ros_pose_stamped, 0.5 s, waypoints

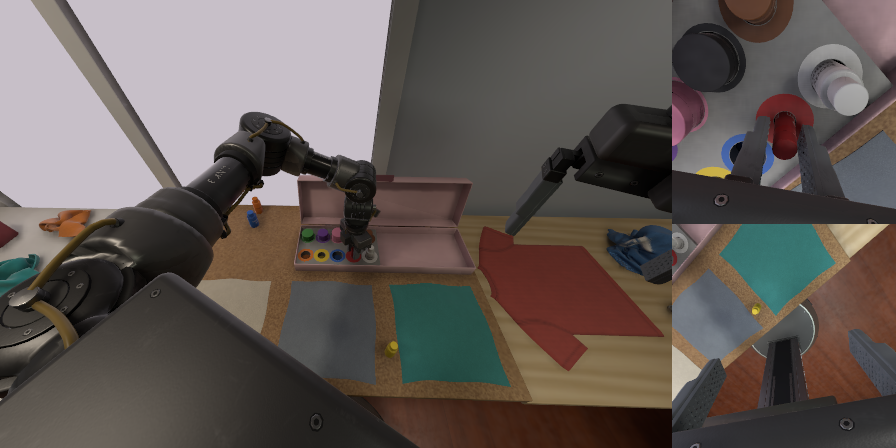R 371 -109 1280, 0 0 -100, 0 -100 0, 110. L 532 212 851, 0 1 -100, -52 -85 0, 26. Base. Head 30 47. Camera 119 40 1463, 59 34 -73, 50 -87 0
right_pose: {position: {x: 0.3709, y: -0.1090, z: 1.2796}, orientation: {x: -1.000, y: 0.000, z: 0.000, w: 0.001}}
right_gripper: {position: 0.1100}
left_pose: {position: {x: 0.5323, y: 0.2119, z: 0.8508}, orientation: {x: -0.963, y: 0.271, z: 0.002, w: 0.002}}
left_gripper: {position: 0.0263}
base: {forward: 0.0000, left: 0.0000, turn_left: 0.000}
head: {pan: 0.525, tilt: 0.819}

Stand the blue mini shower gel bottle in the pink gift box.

right_pose: {position: {x: 0.3710, y: -0.1089, z: 1.2796}, orientation: {x: -1.000, y: 0.000, z: 0.000, w: 0.001}}
left_pose: {position: {x: 0.5323, y: 0.2120, z: 0.8714}, orientation: {x: -0.963, y: 0.271, z: 0.001, w: 0.000}}
left_gripper: {position: 0.0249}
base: {forward: 0.0002, left: 0.0000, turn_left: 0.000}
head: {pan: 0.524, tilt: 0.821}
